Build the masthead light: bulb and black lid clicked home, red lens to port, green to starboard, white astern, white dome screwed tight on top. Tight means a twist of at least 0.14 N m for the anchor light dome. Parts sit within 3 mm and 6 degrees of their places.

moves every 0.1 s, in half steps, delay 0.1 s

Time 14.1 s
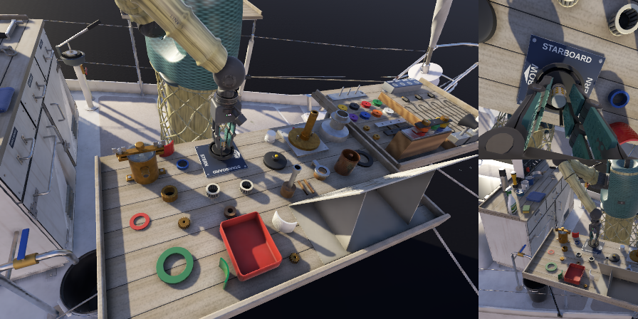C545 R504637408500600500407500463028e412503415

hold
hold
R500474500e482496506
R497446500500504500500e467486520
R477420500500526500500e448466540
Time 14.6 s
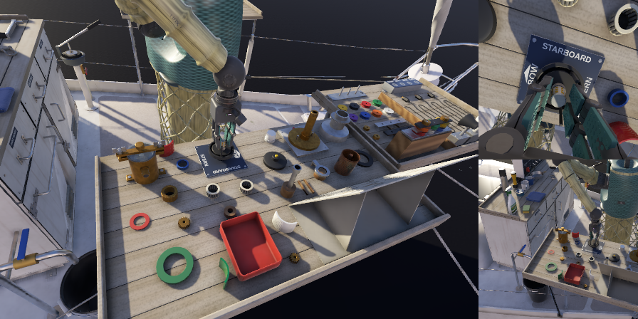C545 R504636408500600500407500463028e410503415

R453412501500550500518e433454559
R419432500500572500500e417454570
R392466499500586500500e413462574
R377488498502596501500e417466577
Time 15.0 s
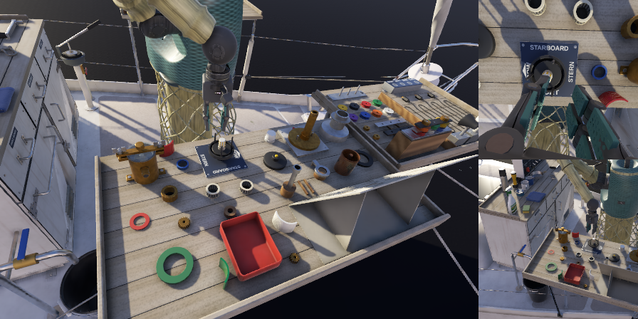C545 R494619408501600500400501496046e396495427

R374500498500596503500e427470577
R380516500500588503500e442474567
R390536500500578503500e462478552
R429564500500548503500e504492508
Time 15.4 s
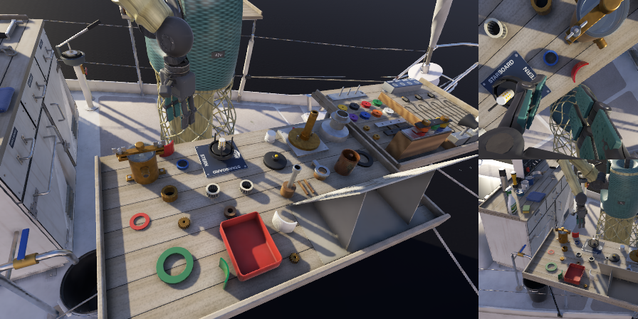C545 R468619407501600500421501562046e378489443

R470584499500518503500e539504467
R496572499e545508459
R502544501e532506472
R498520503
